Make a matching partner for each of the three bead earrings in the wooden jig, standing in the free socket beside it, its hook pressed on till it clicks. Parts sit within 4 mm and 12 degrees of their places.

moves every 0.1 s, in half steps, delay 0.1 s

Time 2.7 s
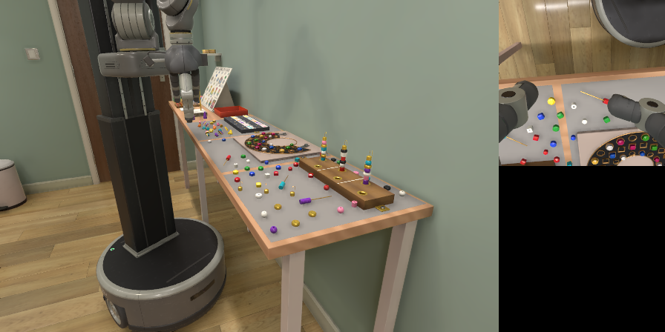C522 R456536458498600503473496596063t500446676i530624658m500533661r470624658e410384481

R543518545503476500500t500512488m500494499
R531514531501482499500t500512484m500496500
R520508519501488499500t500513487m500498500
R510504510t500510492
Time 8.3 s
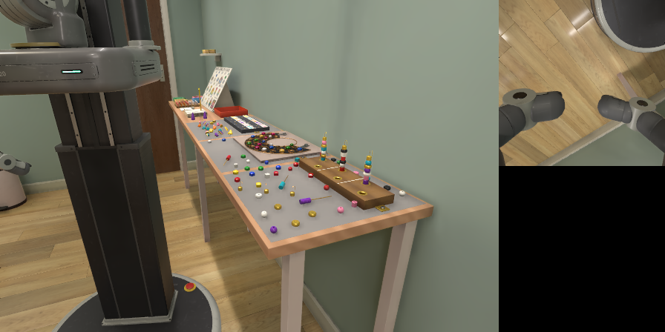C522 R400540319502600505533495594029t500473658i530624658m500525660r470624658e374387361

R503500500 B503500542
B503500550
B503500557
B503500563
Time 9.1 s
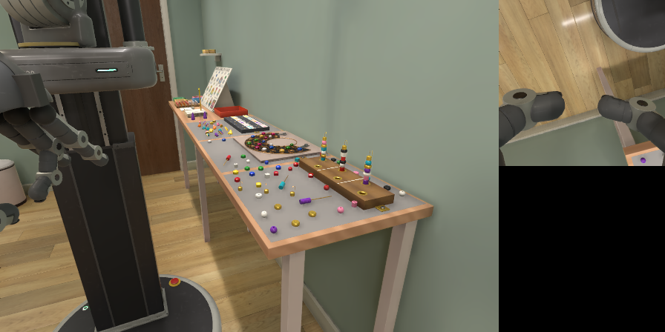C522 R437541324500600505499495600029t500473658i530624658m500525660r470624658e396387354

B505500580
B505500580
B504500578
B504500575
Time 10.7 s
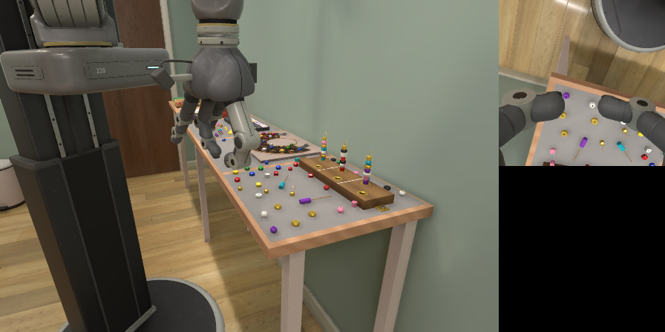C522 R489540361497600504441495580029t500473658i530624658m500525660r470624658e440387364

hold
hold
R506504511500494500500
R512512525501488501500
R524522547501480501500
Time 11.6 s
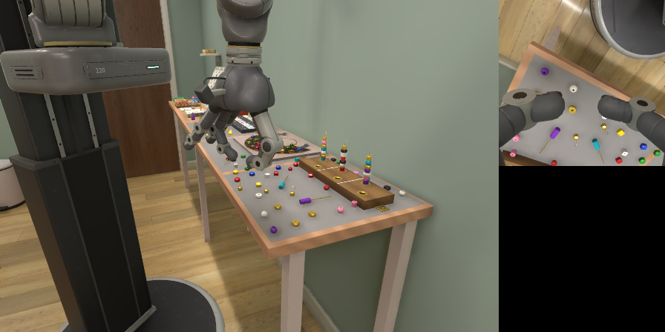C522 R497548378494600503423493564029t500473658i530624658m500525660r470624658e452392364

R541536585486472512500e591544541
R540534581482476513500e592550548
R538534579478478515500e595558556
R538534577477480516500
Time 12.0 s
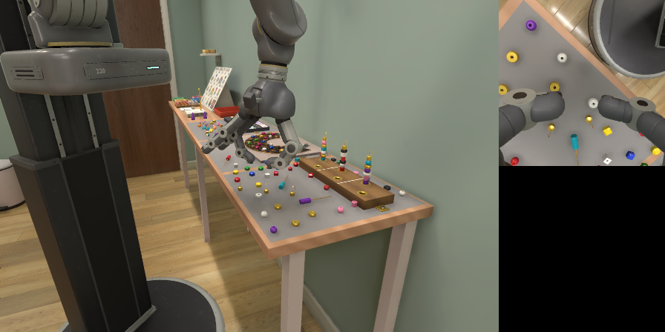C522 R506556396484598489412491547029t500473658i530624658m500525660r470624658e473402372

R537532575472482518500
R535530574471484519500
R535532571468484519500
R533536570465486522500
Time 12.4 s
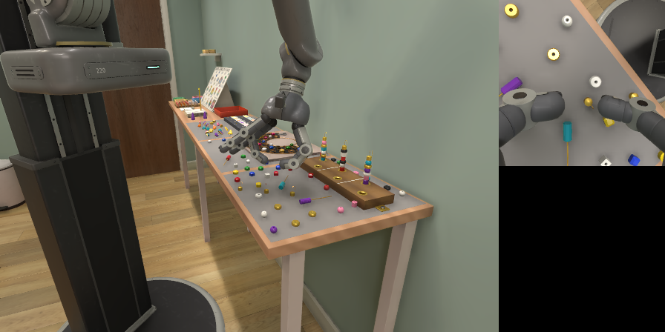C522 R514563412473590467408486537029t500473658i530624658m500525660r470624658e493417391

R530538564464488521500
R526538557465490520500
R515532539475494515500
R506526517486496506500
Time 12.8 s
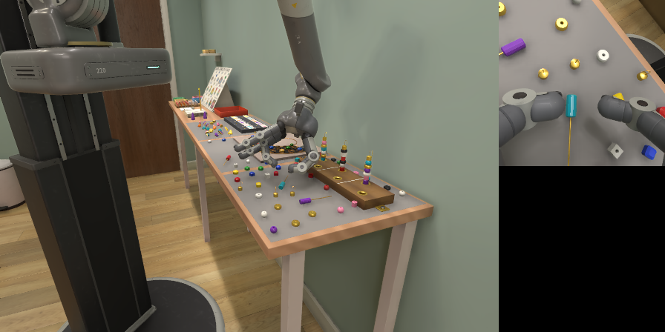C522 R520571425463573443408479534029t500473658i530624658m500525660r470624658e504438419

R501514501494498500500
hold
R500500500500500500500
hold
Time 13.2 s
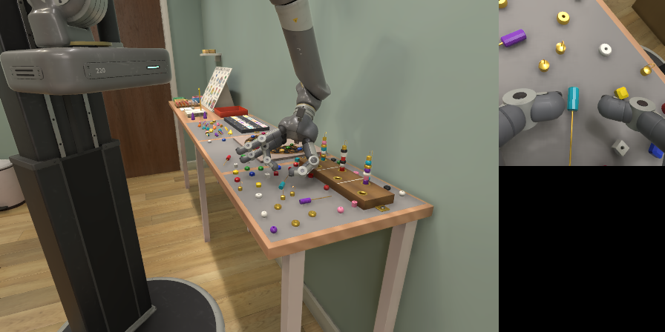C522 R521574426462570440408479534029t500473658i530624658m500525660r470624658e505446426

Rt500501500m500498500
R499510499t500505500m500495500
R499522499m500495500
R501530499m500495500
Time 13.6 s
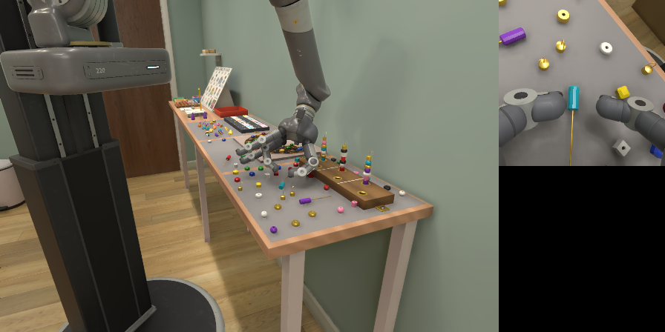C522 R521575426462570440408479534024t500474658i530624658m500522660r470624658e505446426

R501530499t500504500m500495500
R497524500m500495500
R499514501t500504499m500495500
R500508500t500504499m500495500
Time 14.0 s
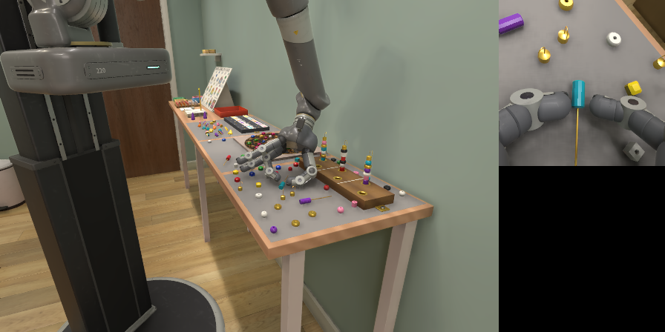C522 R521581426462570440408479534014t500478659i530624658m500516660r470624658e506452427

Rt500504499m500495500
Rt500504500m500495500
Rt500504500m500495500
Rt500505500m500495500
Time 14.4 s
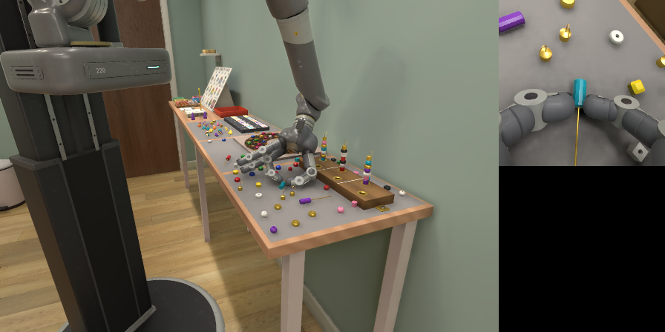C522 R521581426462570440408480534006t500482658i530624658m500511660r470624658e506452427

Rt500501499i500500499m500497498r500500499
Rt500501498i500498502r500498502
R501494501506502500500i500496503r500496503
R504484501513506495500i500497502r500497502
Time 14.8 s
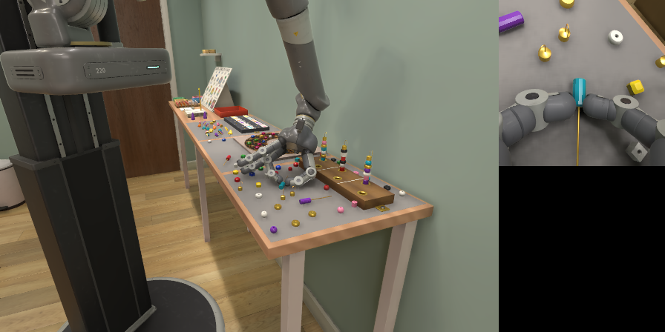C522 R521581426462571440408479534005t500482658i530620661m500511661r470620661e506452427

R510478504524514489500i500498502r500498502
R516476507533520485500e497446407
R519478509538522483500e492450394
R522482512539522482500
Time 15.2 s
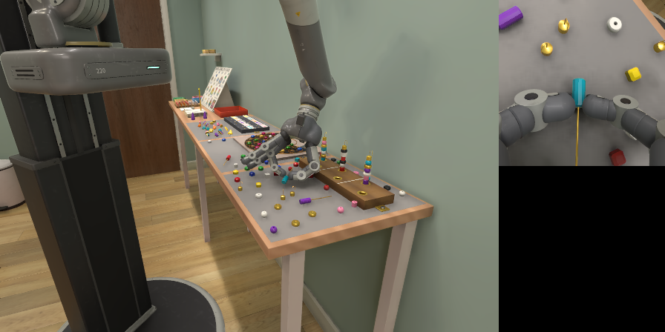C522 R524577428464584459411481540005t500482658i530615665m500511660r470615665e506443415

R523484513540522480500
R523484513539520479500
R522484512537520478500
R523486513537522478500
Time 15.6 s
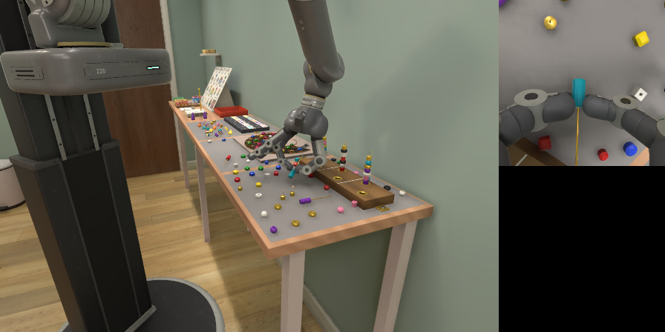C522 R529574431474596490414482549005t500482658i530616665m500511660r470616665e502435394

R525488515537522475500
R525488515536522473500i500501499r500501499
R523488516534520472500
R523490519531520469500
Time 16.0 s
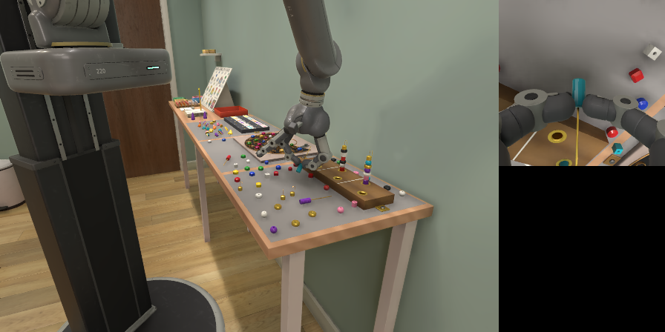C522 R535572435493598518420484558005t500482658i530615665m500511660r470615665e495430376

R522492518529518469500
R519492515523516472500
R516494515520514475500
R512496517519512477500
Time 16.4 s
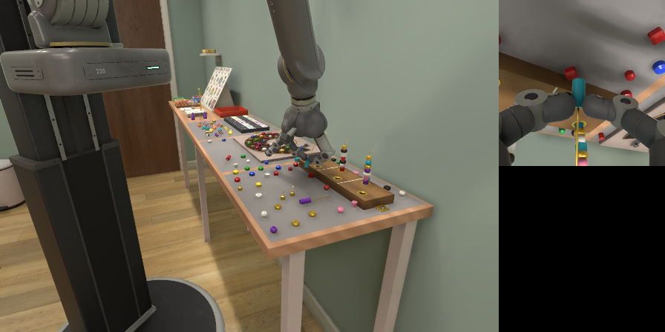C522 R540570439518592535425489566005t500482658i530614666m500511660r470614666e491426371

R510496515516510480500
R516494512513510480500
R517496511513512477500
R522498515515514470500
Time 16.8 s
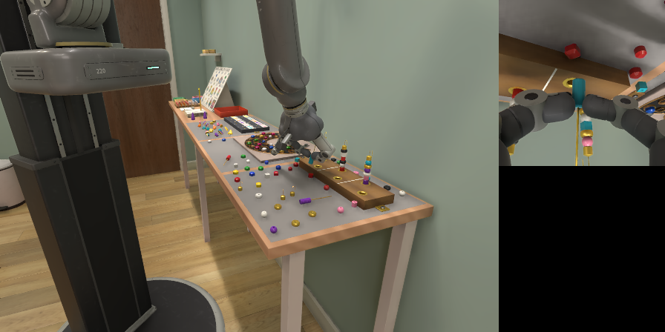C522 R543569443535583543430493571005t500482658i530614666m500511660r470614666e493419388

R522502518514516467500
R515510511510512474500
R507514504507506484500
R501510501504504493500
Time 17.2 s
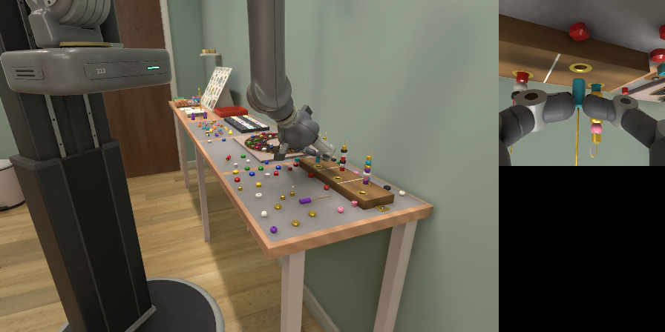C522 R548569445554570546436499577005t500482658i530613666m500511660r470613666e497423397

hold
hold
hold
R499506501501500499500
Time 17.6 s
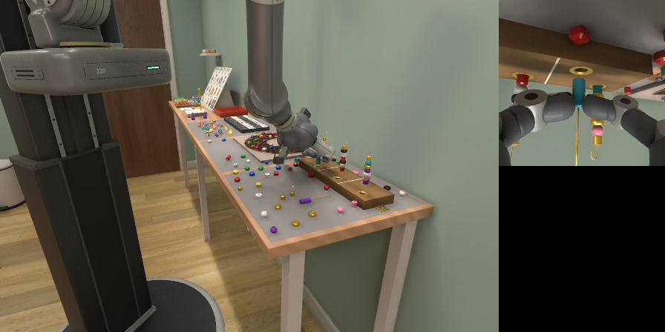C522 R548570446556569546437499578005t500482658i530613666m500511660r470613666e499426396

R500512503504500498500
R500514503504498498500
R500512500
R500512500
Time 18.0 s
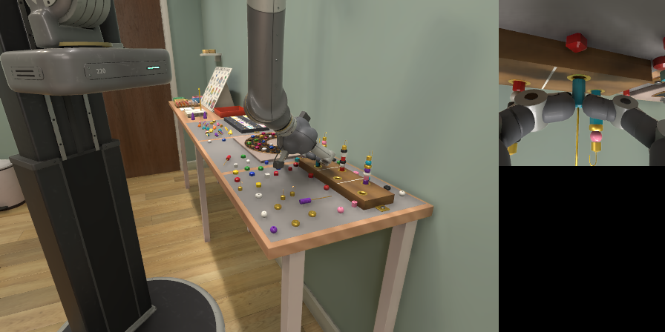C522 R548573446557567548436498577005t500482658i530613666m500511660r470613666e500429395

R500514500501500501500
R500514500
R499512499501500501500
hold
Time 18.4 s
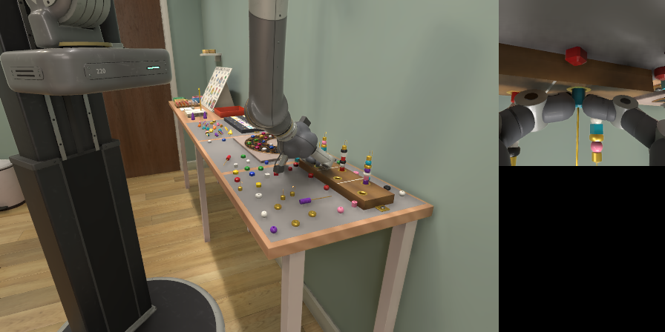C522 R548576446556567549436497577005t500482658i530613666m500511660r470613666e501432394

hold
Rm500496498
hold
Rt500502500i500502498m500497499r500502498
Rt500501500i500501499m500499500r500501499
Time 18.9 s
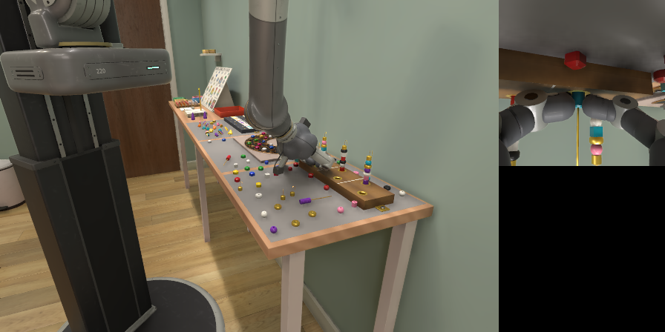C522 R548576446556567549436497577005t500482658i530613666m500510660r470613666e501433394

Rt500499500i500501500m500501500r500501500
Rt500498500m500503500
Rt500496500m500504500
Rt500490500i500506495m500512500r500506495
